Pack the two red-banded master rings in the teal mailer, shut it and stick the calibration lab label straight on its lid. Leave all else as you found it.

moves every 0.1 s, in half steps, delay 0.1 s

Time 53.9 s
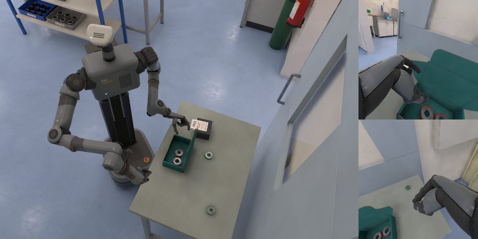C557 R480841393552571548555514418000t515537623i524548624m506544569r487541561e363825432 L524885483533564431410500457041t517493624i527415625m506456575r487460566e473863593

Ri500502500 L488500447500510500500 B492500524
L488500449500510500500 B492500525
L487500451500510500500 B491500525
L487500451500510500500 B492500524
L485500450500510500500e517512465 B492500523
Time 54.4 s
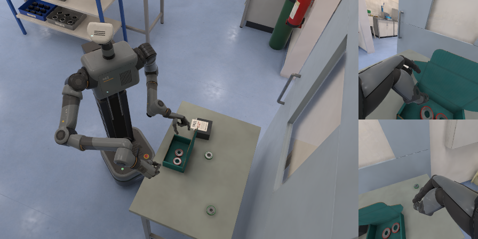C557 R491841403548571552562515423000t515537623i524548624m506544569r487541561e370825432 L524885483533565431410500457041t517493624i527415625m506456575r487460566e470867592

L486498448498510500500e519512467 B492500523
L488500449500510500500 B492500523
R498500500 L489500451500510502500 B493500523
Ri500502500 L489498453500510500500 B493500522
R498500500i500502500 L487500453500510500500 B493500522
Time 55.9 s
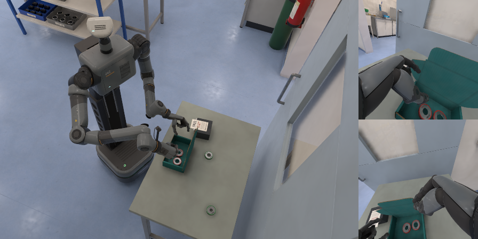C557 R512841431536571561577515438000t515537623i524548624m506544569r487541561e388825434 L523885481531565430409500459041t517493624i527415625m506456575r487460566e463872589

R495500495500502500500 L491500474500506500500 B497500510
R495500495i500502500 L494500478500506500500 B497500509
R494500497i500502500 L494500480500504500500 B498500507
R494500497 L493500482500504500500 B498500506
R495500495 L494500487e509498494 B498500505
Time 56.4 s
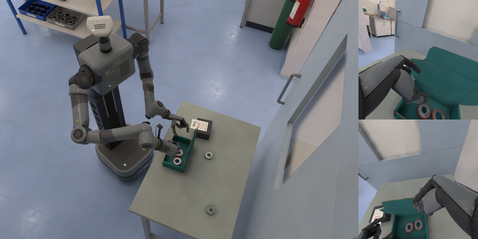C557 R514841435534571561578514439000t515538623i524548624m506544569r487541561e390825435 L522885480530564430408500460041t517493624i527415625m506456575r487460566e461873588

R495500495500502500500 L496500489500502500500
R495500495 L496500491500502500500 B499500501
R495500495 L495500493
R495500495500502500500 L497500495
R494500497 L496500497500502500500
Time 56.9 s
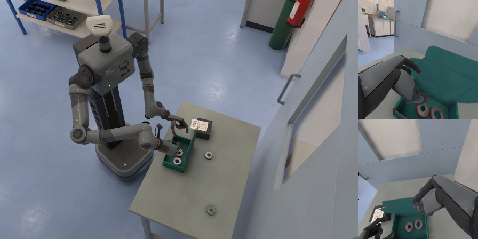C557 R513841435535571561578514439000t515538623i524548624m506544569r487541561e389825435 L521885478530564430408500461041t517493624i527415625m506456575r487460566e462872587

hold
hold
hold
R510506510 L502500500e510498502
R524512523 L506500499e520498502
R545520541 L513498498e524496501
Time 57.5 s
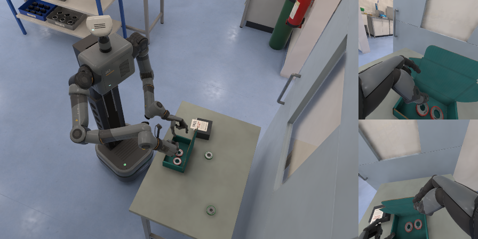C557 R513842435535571561578514439000t515538623i524548624m506544569r487541561e389825435 L521885478529564429408500462041t517493624i527415625m506456575r487460566e463872587

R562528557500498500500 L518498500e524496501
R570532567 L520498500e519496498
R572534571498498498500 L522500500500498500500e513498496
R568534568 L520498500
R559530561 L515496497
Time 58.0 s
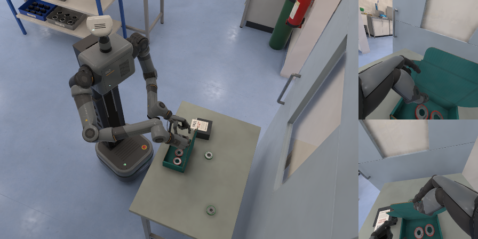C557 R530850450534571562579514440000t515538623i524548624m506544569r487541561e404829440 L526885478530565430408500461041t517493624i527415625m506456575r487460566e468871587

R546522546 L511498498
R531514529 L506500499
R513508515
L500500500
hold
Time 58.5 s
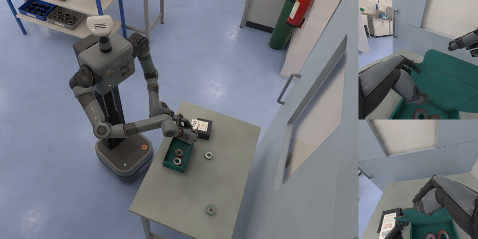C557 R541855461534571562579514440000t515538623i524548624m506544569r487541561e414832446 L529884477530564430408500461041t517493624i527415625m506456575r487460566e469871586

hold
R498504500 L502500498i500503500
R498508500 L505500497t499494500i499508500
R496514499 L505500493t500490500i499512500
R492518498 L508498491i500505500
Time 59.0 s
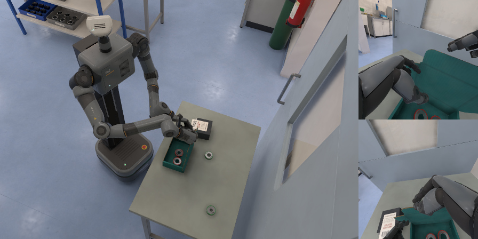C557 R541856461535571562579514440000t515538623i524548624m506544569r487541561e414832446 L529884477530565430408500461039t517492624i527418625m506456575r487460566e470871586

R494516499 L508498491t500492500i499505500
R498512500 L508500491t500498500i500506499
R500512500 L510500492t500503500i500503500
R500510500 L510500492t500498500
R498510502 L508500491t500492499i499506499m500500499r500500499
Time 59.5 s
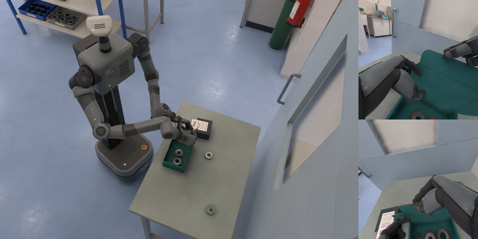C557 R540860461535571562579514440000t515538623i524548624m506544569r487541561e413834447 L531884474530565430408500461024t517483624i526429625m506456575r487460566e471871583

R495512503i500499499 L505500493t500498500i500499500m500500501r500500501
R489512504500500500500i500499499 Lt500499500
R482514507500500498500i500499499 Lm500500501r500500501
R480516506501500496500i500500499
R482520507501500496500i500501499
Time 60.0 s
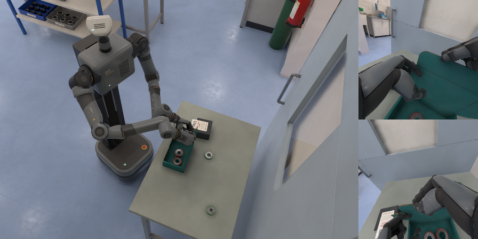C557 R538860461536571560579511440000t515537623i523546623m506544569r487541560e410835446 L532884473530564430408500461021t517480624i526428625m506456575r487460567e472870582

R485524505503500496500t501503499
R491528504503500496500 L504500501i500498500
R498532502503502496500 L504502511
R504538499503502496500 L506502524
R509542498505500497500i500501500 L505502536
